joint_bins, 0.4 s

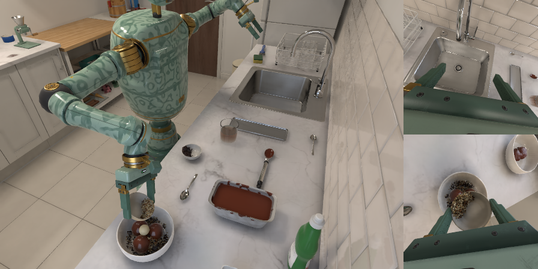R joints 109 99 -108 100 -144 90 -16, 362 -659 132, 21 -40 -89, -13 -92 38, 83. L joints 65 91 -31 136 -133 97 21, 416 381 330, 71 6 -70, 8 -100 0, 110. Torso joints 383. Base. Camera 686 -973 716, -31 72 -62, 91 40 0

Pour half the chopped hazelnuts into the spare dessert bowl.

125 98 135 141 138 124 165 183 128 128 128 128 128 128 128 255 128 128 128 128
